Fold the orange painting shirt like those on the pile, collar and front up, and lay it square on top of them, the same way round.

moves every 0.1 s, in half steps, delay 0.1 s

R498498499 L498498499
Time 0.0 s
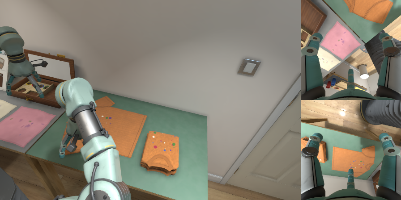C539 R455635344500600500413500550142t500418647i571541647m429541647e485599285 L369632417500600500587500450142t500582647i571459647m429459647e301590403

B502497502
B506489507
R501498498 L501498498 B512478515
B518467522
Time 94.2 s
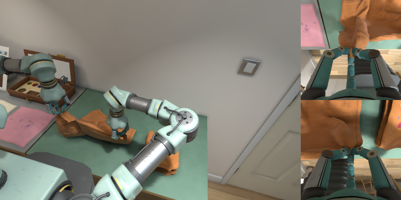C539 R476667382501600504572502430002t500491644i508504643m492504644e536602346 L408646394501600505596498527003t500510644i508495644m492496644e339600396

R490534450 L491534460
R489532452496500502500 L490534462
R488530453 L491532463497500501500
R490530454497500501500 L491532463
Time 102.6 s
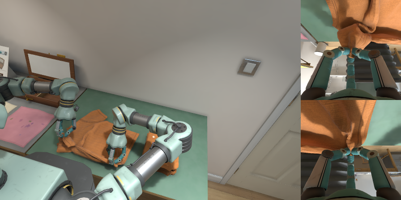C539 R473689362489588454573476436002t500491644i508504643m492504644e537622350 L408676387488588455595524521003t500510644i508495644m492496644e346625403

R503508507494500501500 L507530522494500501500
R503508509494500501500 L508536527494500501500
R503508509494500501500 L508536527494500501500
R503506509496500502500 L508530524
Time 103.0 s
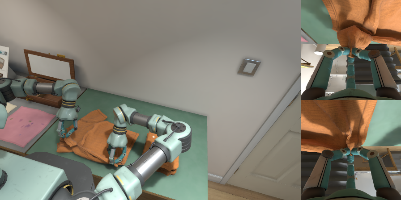C539 R474690363488587452573475437002t500491644i508504643m492504644e536623351 L409681390487587452595525520003t500510644i508495644m492496644e348628403

R503506509496500502500 L507526522497500501500
R503504509 L505522521497500501500
R504504508497500501500 L507520519
R504502508 L505518518
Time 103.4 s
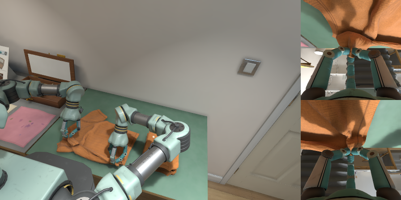C539 R474691365487586450574474437002t500491644i508504643m492504644e535623352 L411685394487586450595526520003t500510644i508495644m492496644e351629403

R503502507497500501500 L504516515499500502500
L504512512
R501500503
R500498500
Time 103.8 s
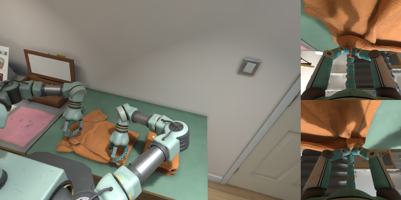C539 R475692366487585449574474438002t500491644i508504643m492504644e534624352 L411688397486585449594527520003t500510644i508495644m492496644e353630404

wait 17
Rt500506497i491495495m510495494 Lt500494497i491505495m509505495
Rt500497501i502501500m499501499 Lt500503501i501499500m499499500
Rt500486503i512507503m488507502 Lt500513503i512493503m488493503
Rt500485503i514508503m487508503 Lt500515502i513492503m487492502
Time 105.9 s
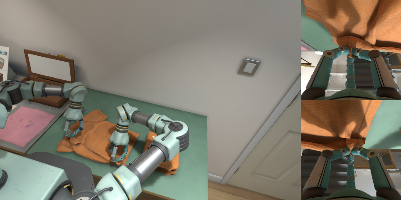C539 R475692367487585449574474438005t500489644i509505644m491505644e534624352 L412689397486585449594527520006t500512645i509495644m491495644e353630404

Rt500488502m488507503 Li512493502m488493502
Rt500496500i505503501m495503501 Lt500504500i505497501m495497501
hold
hold
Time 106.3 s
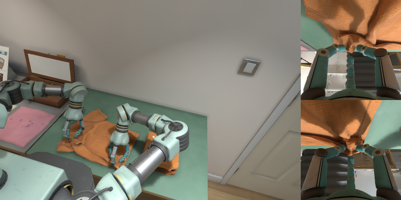C539 R475692367487585449574474438033t500476646i521512647m479512647e534624352 L412689397486585449594527520033t500525646i522487647m478488647e353630404

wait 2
R498500499506500499500 L500500500504500498500
R500502500511500498500 L501502503509500497500
R500504500518500495500 L501504506518500495500
R501504503521500495500 L501504506521500495500
R501504503524500492500 L502504508524500492500
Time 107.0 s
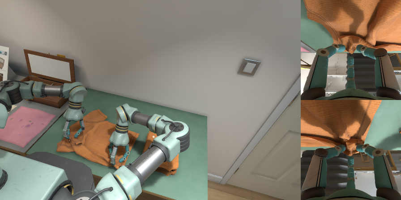C539 R475693367488588454573476436033t500476646i521512647m479512647e536623351 L412689398488588454595524521033t500525646i522487647m479488647e352630404

R501504506526500493500 L502504511527500492500
R500504507529500493500 L503504514529500493500
R501504510532500492500 L504504515532500492500
R502504511534500492500 L505504518534500492500
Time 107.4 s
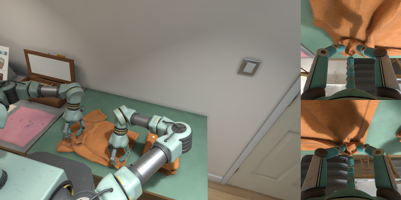C539 R475694368492593465573482434033t500476646i521512647m479512647e537622350 L412690400491593466595518524033t500525646i522487647m479488647e349630403

R504504515534500492500 L505506521536500490500
R505502518537500491500 L506506523536500490500
R505502521537500491500e506486492 L507506526536500490500
R506502523537500491500 L507506529536500490500
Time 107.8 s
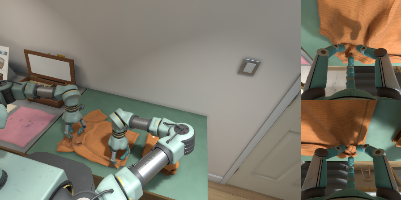C539 R476695372497599486572493431033t500476646i521512647m479512647e539621347 L414692404496599486596507526033t500525646i522487647m479488647e346630402

R505500528534500492500 L507504533534500492500
R507498533529500493500 L509500537529500493500
R509498540523500494500 L511498541523500494500
R510496546518500495500 L512496547519500496500
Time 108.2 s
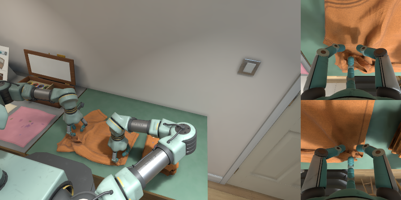C539 R477695376501600503572501430033t500476646i521512647m479512647e539619347 L415693410500600502596499527033t500525646i522487647m479488647e345630402

R513494549515500496500 L511494548517500497500
R511492548512500496500 L510492546512500496500
R512490544508500498500t500499500i501501500m499501500 L509488537t500501500i501500500m499499500
R509480537 L504480529
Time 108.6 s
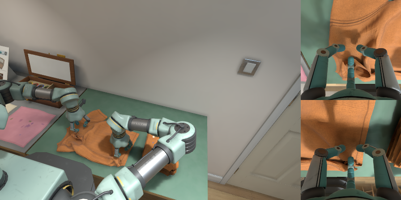C539 R480695385503599512572506431033t500476646i521512647m479512647e538618348 L417693418503599512596494527033t500525646i522487647m479488647e346629403

R508466532t500497500i503502500m497502500 L502468523500500500500t500503500i502499500m498499500
R505452528497500501500m498501500 L498456518
R504444522t500497500i503502500m497502500 L496450514497500501500t500503500i503498500m497499500
R502440516494500501500i502501500m498501500 L492448509496500502500
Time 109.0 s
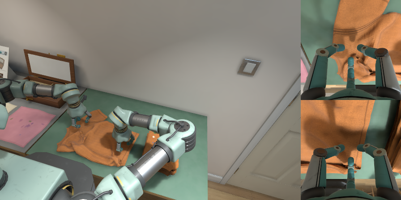C539 R481691390503599513572506431038t500473646i523514647m477514647e538616348 L417689422503599513596494526037t500527646i523487647m477487647e346626403

R502442508t500497500i502501500m498501500 L490448508494500501500t500502500i502498500m497498500
R499446504494500501500 L487450501494500501500
R497450501494500501500i502501500m498501500 L487452498494500501500t500502500i502499500
R497452498494500501500 L486456493494500501500
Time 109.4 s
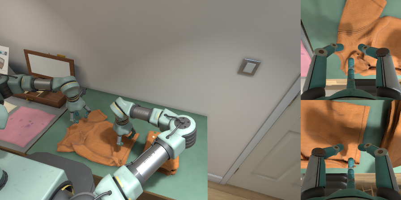C539 R481681392503599510572505430044t500470646i526515647m474515647e537610347 L416680424502600510596495527043t500530647i526485647m474485647e346620402

R497454498494500501500t500499500i502501500 L483458489494500501500t500502500m499499500
R497456498494500501500 L481460485494500501500
R494458498494500501500t500498500m499501500 L480462484494500501500i501499500m499499500
R494462498494500501500 L479464481493500503500t500501500
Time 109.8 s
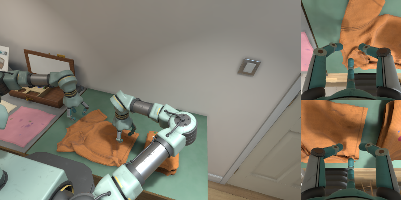C539 R481674392502600506572503430047t500469646i527516647m473516647e536606347 L413674422502600507596496527047t500532647i527484647m473484647e343616401

R492464497494500501500i501500500m499501500 L479466481m499500500
R494466498494500501500 L480468479493500503500
R493468496494500501500 L480470479
R493470496496500502500 L483472479494500501500
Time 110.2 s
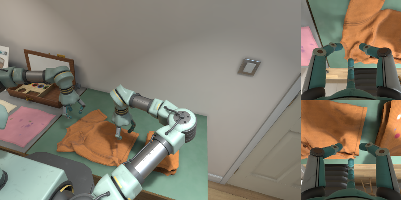C539 R480669392501600503572501430049t500468646i528516647m472517647e534602347 L410669419501600504596498527048t500532647i528484647m472484647e341613400

R493474496496500502500t500499500m499500500 L483474479t500501500i501500500
R495478497496500502500 L485478480496500502500
R497480498 L485480483
R498486496497500501500 L489486488497500501500
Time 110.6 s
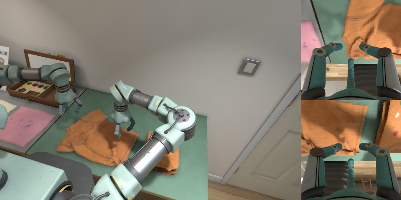C539 R479665392500600501572501430050t500467646i528516647m471517647e534601347 L407665416500600501596500527049t500533647i528484647m472484647e339610399

hold
hold
hold
hold
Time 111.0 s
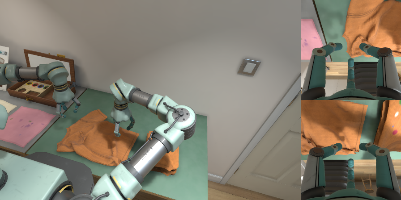C539 R479664392500600500572500430050t500467646i528516647m471517647e533600347 L406664415500600500596500527049t500533647i529484647m472484647e338610399

R498502499502498501500t500499500i502501500m499501500 L501502496t500501500i501499500m498499500
R498506499502496501500t500497500i504502500m497502500 L502506494501502498500t500503500i503498500m496498500e502514504
R500510500502494504500t500497500 L501510491499504497500t500503500e498518503
R500512500502494504500t500496500i503502500m497502500 L502512489501506496500t500503500i503498500m497498500e498520503
R500512500502492504500t500497500i503502500m497502500 L502512489501506496500t500504500i503498500m497498500e496520502
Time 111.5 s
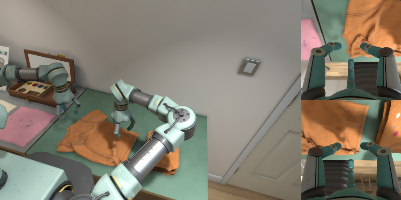C539 R479666392499600501573502432057t500463646i532518647m468518647e534601347 L407666415501600500597499525056t500536647i531482647m468482647e338612399

R498512499502492504500t500496500i503502500m497502500 L502512487501506496500i503498500
R498514499502490504500t500496500i504502500m496502500 L502512487502508494500t500504500i504498500m496498500
R500514500504490505500i503502500 L502512487500508493500t500503500
R500514500504490505500t500495500i504503500m495502500 L502514487500508493500t500505500i505497500m495497500
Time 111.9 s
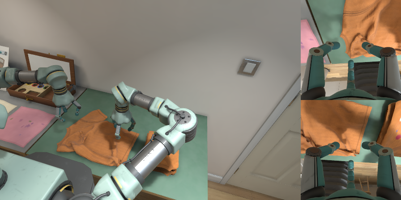C539 R479668392496600502577504436066t500459646i536520647m465520647e535604347 L407668413504600501598496521065t500541647i535480647m465480647e336615399

R500514500504490505500 L503516485500508493500t500503500i503498500m497498500
R499516502504488505500t500494500i505503500m495503500 L503516485500508493500t500506500i505497500m495497500
R500516500504488505500t500497500 L503516485500510493500t500503500i503498500
R500518500503488507500t500494500i506503500m495504500 L501518484500510493500t500507500i506497500m494496500
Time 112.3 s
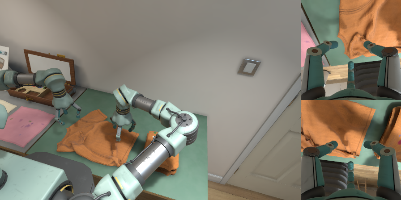C539 R479671393494600503580507440076t500454646i539523647m460523647e537605346 L408670411507600500598493517074t500546647i539477647m461478647e335617399

R499518502504488508500t500497500i503502500m497502500 L501518484502510494500t500503500i503498500m497498500
R499518502504488508500t500493500i506503500m494504500 L501518484502510494500t500507500i506496499m494496499
R499520502506488506500t500496500i503502500m496502500 L502520482500510493500t500504500i503498499m497498499
R500520500504488505500t500493500i507504500m493504500 L504520483500510493500t500508500i507496500m493496500
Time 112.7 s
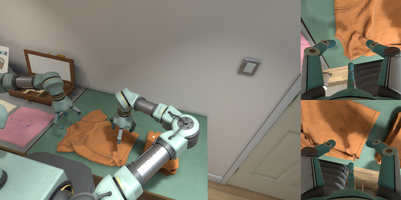C539 R479674393489599505584512447089t500447646i545526647m455526647e539609345 L408674409511599500599489511089t500553647i545474646m455474647e332621398

R500522500504486505500t500497500i504502500m497502500 L502522482500510493500t500503500i503498500m497498500
R500522500504486505500t500493500i507504499m494503499 L501524484500508493500t500507500i507496500m493496500
R499524502503488507500t500496500i503502499m497502499 L501524484500508493500t500503500i503498500m497498500
R499526502504488508500t500493500i506504500m493504500 L503524485500508493500t500507500i507496500m493496500
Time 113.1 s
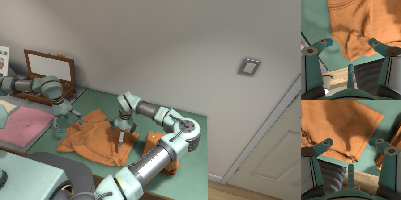C539 R478678394486599506587515452101t500441647i551529647m450529647e540612345 L409678407515599499599485507100t500559647i550471647m450471647e331624398

R499526502504488508500t500498500i502501500m498501500 L503526485500510493500t500502500i503499500m498499500
R500526500506488506500t500494500i506503500m494503500 L503526485500510493500t500507500i506497500m494497500
R500528500504488505500t500498500i502501500m498501500 L503528485500510493500t500502500i502499500m498499500
R500530500504490505500t500493500i506504500m494504500 L503528485502508494500t500507500i506496500m494496500
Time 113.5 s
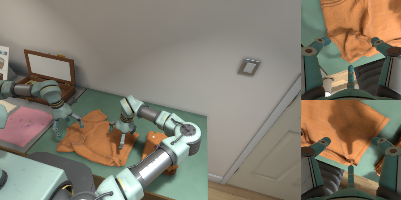C539 R478682394482598507589519459112t500436647i556532647m445532647e541616344 L409682405519598498598481502112t500564647i556468647m444468647e329628397

R499530502504490505500t500498500i502501500m498501500 L503532485502508494500t500502500i502499500m498499500
R499532502504490505500t500493500i506503500m494503500 L502532487502508494500t500507500i506497500m494497500
R500532500502490504500t500498500i502501500m498501500 L502532487500508493500t500503500i502499500m498499500
R500532500502492504500t500494500i505503500m495503500 L501532488t500506500i505497500m495497500
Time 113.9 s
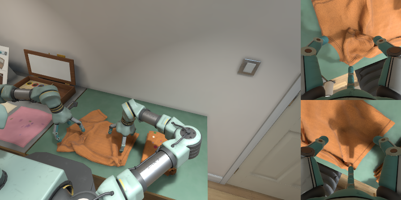C539 R478688395479597508591523465125t500429647i561535647m439535647e542621343 L410688402522597498597478496125t500571647i561465647m439465647e327633396

R500532500502492504500t500498500i502501500m498501500 L501532488501506496500t500502500i502498500m497498500
R500532500502492504500t500495500i505503500m495503500 L501532488501506496500t500504500i504497500m496497500
R500530500502494504500i503502500m497502500 L501530491501506496500
R500522500t500498500 L500522493
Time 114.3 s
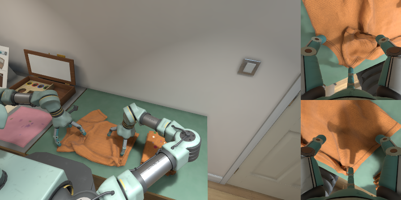C539 R478694395476597508592525469136t500424647i566538647m434538647e543624343 L410693401525597497597475493135t500575647i565462647m435462647e326637395

R499512497502498501500
hold
hold
hold
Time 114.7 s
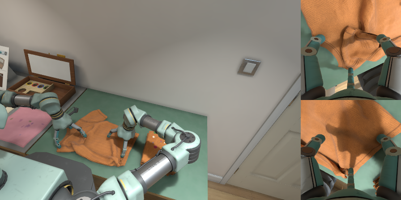C539 R478695395476597508592526470137t500424647i566538647m434538647e543626343 L410695401525597497596474492136t500576647i566462647m434462647e325638395

hold
R498502499 L501502498
R498506499 L501506498
R498510499 L502510497
R498512499 L501512498
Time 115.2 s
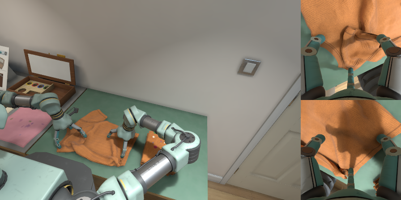C539 R478696395476597508592526470137t500424647i566538647m434538647e543626343 L410696401525597497596474493136t500576647i566462647m434462647e326638395

R499512497 L502512497
R499512497 L501512498
R499510497 L502510497
R499506497 Lm500501500
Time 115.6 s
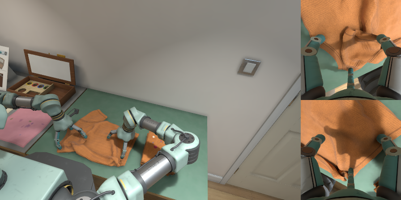C539 R478698395476597509592526470137t500424647i567538647m434538647e543627343 L411698401525597497596475492136t500576647i566461647m434461647e326640395

R501504498 L499504497i500501500
R501502498i499500500 Li500501500
L499502497m501501500
hold
Ri499501500
hold
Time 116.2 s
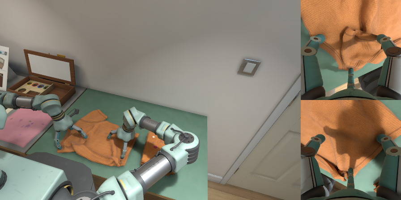C539 R478698395476597508592525470137t500424647i566538646m434538647e543627343 L411698400525597497597475492137t500576647i566462647m433462646e326640395

Rm501501500
Li499500500
R499500497 L497502498m502500501
Ri498501501 L493502500
L490502501501502498500
R498502499m502501500 L487502501501504498500i499500500
R497502498 L486504500
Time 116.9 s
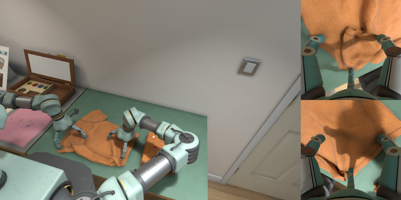C539 R478698395476597508592525470136t500424647i566538647m434538647e543627343 L410698401525597497596475492136t500576647i566462646m433463647e325639394

L483504501500504500500
R497500498 L483506501500504500500m503498500
R497500498499498502500 L480506501500506500500i500499500
L480506501
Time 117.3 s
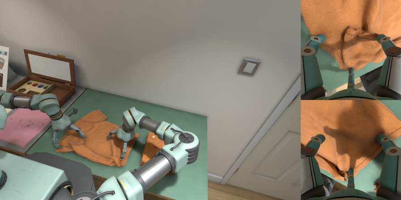C539 R478698395476597509592525470137t500424647i566538647m434539646e543627343 L408698401525597496596475490135t500576647i566464646m434464646e323639393

R496502499 L477506502501506498500m503497501
Rm501499501 L477506502i500497501m503496501
R496500499 L477508502501506498500
R496500499 L477508502
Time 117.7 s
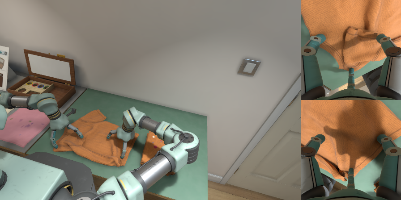C539 R477698395476597508592525471137t500424647i566540646m434539646e542627344 L405698402525597496596475487136t500576647i567463647m434464647e321639392

R494500498i498498501 L476508503500506500500i498497500m503496501
L476508503m504495501
R494502498 L477508502498506499500
R494502498500498500500i497498500 L477508502
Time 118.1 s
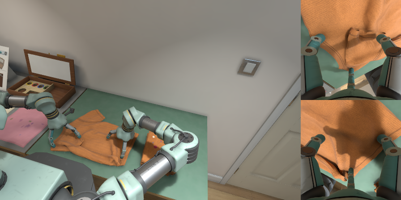C539 R477698395476597508592525471137t500424647i566539647m434539647e542627344 L402698402524597495596475485136t500576647i566463647m433463647e318638391

R494500498 L478508500499504497500m504496500
Rm501499500 L478508500501504498500i498497500m504496500
R496500499 L480508501501504498500
Rm500499500 L483506501
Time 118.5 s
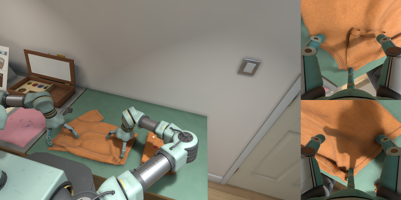C539 R477698395476597508592525471135t500424647i564537646m435538647e542627344 L399698403524597495595475482136t500576647i566462647m434462647e316637390

R496500499i500500501 L484506502499504497500
L488506499
hold
Lm503497500
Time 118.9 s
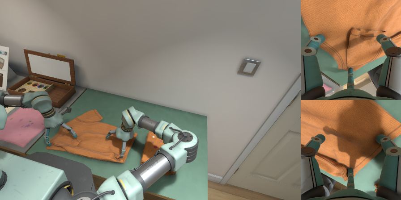C539 R476698395476597508592525471135t500424647i565538647m434537647e542627345 L397698403524597494595475481136t500576647i566462647m435461647e315637389

hold
Ri501500500
hold
L497504498i498498500
R498490499 L497494498m502497501
R498476499m501501500 L497482498
R498466499 L498470499
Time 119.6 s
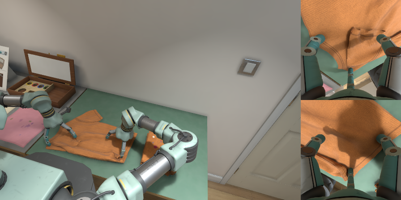C539 R476698396476597508592525471136t500424647i566538647m434537647e542627344 L397697403524597494595475481136t500576647i565461646m435461647e314637388

R499460497t500501500m501500500 L498462499501498498500i499501500m500501500
R501462498499504502500t500504501i495497502m505497502 L502462504500494500500t500496501i495505502m504506501
R503464502497512501500t500503500i497499500m502498500 L507466512499488502500t500497500i498504500m500504499
R506468506496518499500t500503501i496498501m504497501 L511468519498484503500i497504501m501503501
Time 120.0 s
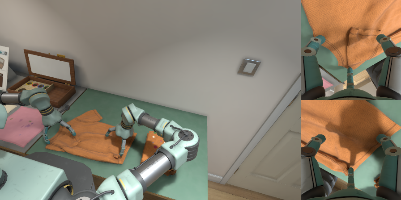C539 R476693396476597508592525471134t500425647i565537647m436538647e542624344 L397693403525597494595474482133t500575647i563461647m437461647e314635388

R506472509497522498500t500507501i491495502m510494502 L515472524498480503500t500493501i491506502m507505502
R506472509497524498500t500502499i500500499m499501499 L515472527498476503500t500498500i501500500m499500500
R506472509497526498500t500502500i496498500m504498500 L516472530499474504500t500497500i496503500m505503500
R508474510495528497500t500499499i503502498m498501498 L517472533499470504500t500501499i502499498m497499498
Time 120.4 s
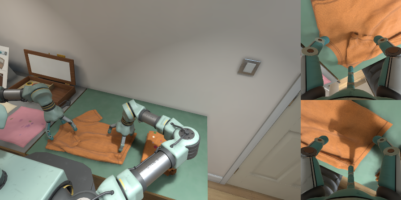C539 R477688397478597509588524459120t500431647i559534648m441534648e541621344 L399688408524597496597476494121t500569648i558466648m440465648e318632391

R507476512495530497500t500503500i499500499m501499499 L520474535498470506500t500497499i500500498m500501498
R508478513495532497500t500504499i499499499m502499499 L520476538497468505500t500496499i499501499m501501499
R508478513495534497500t500505500i497498500m503498500 L522478539497466505500t500495500i497502500m503502500
R510480514495534497500i497498500m504498500 L521480541497464505500t500496500i495502500m504502500
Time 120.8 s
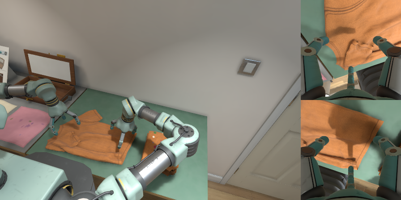C539 R479684399481598509580521444116t500434647i558534647m443533647e540619345 L402685414521598498597479510117t500566647i557467647m441466647e323630394

R510480514495536497500t500503500i497498500m504498500 L523482542497464505500t500497500i496502500m504502500
R510484514493536496500i497498500m504498500 L523484544498464506500i496502500m504502500
R509484516492538497500t500506500i494496500m504498500 L523486544497462508500t500494500i496503500m504502500
R509488516492538497500t500508500i496498500m504497500 L525488546497462508500t500492500i496503500m504502500
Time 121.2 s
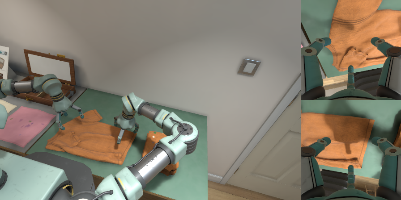C539 R480682402484598510570518431109t500437647i555532647m447531647e539617346 L405682420519598500594482528109t500563647i553469647m445469647e327629396

R510490517493540496500t500506500i494497500m504497500 L524490547496460507500t500491500i496502500m507504500
R509492516493540496500t500507500m504497500 L524492547497460505500t500493500i496502500m504502500
R509494516493540496500t500506500i493496500m504498500 L524494547497460505500t500494500i496502500m507504500
R509498516495540497500t500507500i496498500m504498500 L524496547498460506500t500495500i496502500m504502500
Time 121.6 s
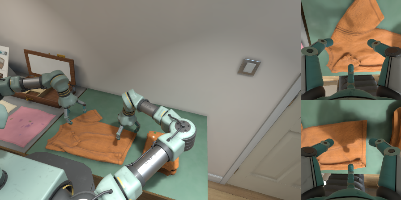C539 R482680405488599508551513415094t500447647i549528647m452527647e537616349 L409681429515599501585487550093t500552647i548472647m451472647e337627400

R512500515495540497500t500506500i494496500m504498500 L525498546497460508500t500495500i496502500m507504500
R512502515495538497500i496498500m504498500 L525502546497460508500i496502500m504502500
R510504514493538496500t500504500i493496500m507496500 L525504546498462506500t500496500i493504500m504502500
R509506516493538496500t500505500i496498500m504498500 L523506544498462506500t500495500i496503500m504503500
